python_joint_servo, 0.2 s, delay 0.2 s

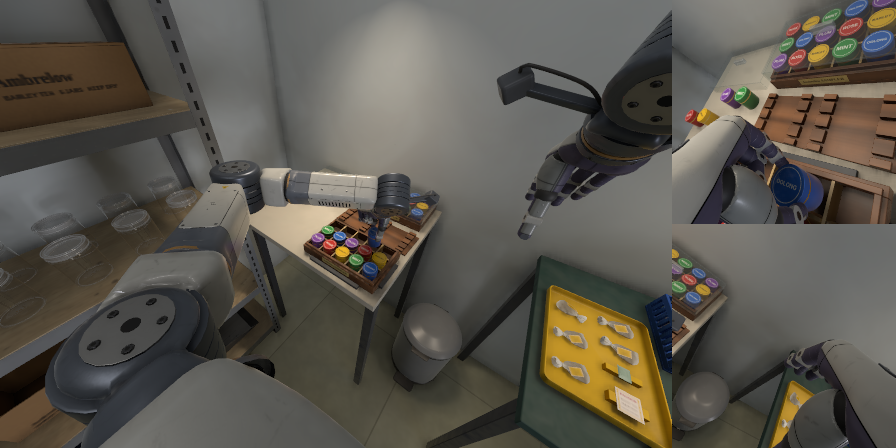R joints 117 21 -85 100 -99 93 -101, 519 -1 335, 0 0 -100, 100 0 0, 96, tips 15 -12 123, 21 106 124, 4 106 125, -13 107 122, -28 104 102. L joints 83 50 -86 109 49 -99 102, 568 279 96, -1 0 -100, -69 -73 0, 23, tips 15 -20 124, 15 -71 126, 6 -45 62, -10 -43 56, -22 -41 51. Torso joints 643. Base. Camera 115 54 543, 59 49 -65, 64 -77 0
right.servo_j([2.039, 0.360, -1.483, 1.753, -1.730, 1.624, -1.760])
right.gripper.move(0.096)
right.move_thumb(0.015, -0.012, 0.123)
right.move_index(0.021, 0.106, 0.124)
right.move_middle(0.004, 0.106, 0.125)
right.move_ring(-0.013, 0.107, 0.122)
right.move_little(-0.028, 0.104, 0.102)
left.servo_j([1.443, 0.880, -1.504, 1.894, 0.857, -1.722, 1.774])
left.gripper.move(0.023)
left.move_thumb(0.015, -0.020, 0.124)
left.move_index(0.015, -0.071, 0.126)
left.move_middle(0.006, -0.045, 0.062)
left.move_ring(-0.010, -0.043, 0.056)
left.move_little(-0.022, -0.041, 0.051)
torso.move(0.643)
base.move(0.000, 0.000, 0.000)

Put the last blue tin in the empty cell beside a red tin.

right.servo_j([2.040, 0.359, -1.483, 1.750, -1.729, 1.625, -1.761])
left.servo_j([1.399, 0.870, -1.563, 1.872, 0.802, -1.662, 1.819])
left.gripper.move(0.008)
left.move_thumb(0.016, -0.032, 0.122)
left.move_index(0.016, -0.060, 0.123)
left.move_little(-0.021, -0.041, 0.051)
torso.move(0.641)
